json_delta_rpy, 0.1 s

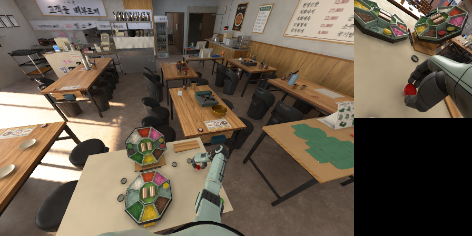R 575 206 864, 0 0 -100, -31 95 0, 31, tips 19 32 149, 31 81 150, 8 82 150, -14 50 69. Base. Head 38 40. Camera 97 52 1764, 60 47 -64, 61 -79 0

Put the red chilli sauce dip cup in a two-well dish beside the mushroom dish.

{"arm": {"position": {"x": -2.8, "y": 1.0, "z": 11.9}, "grip": 0.14}}
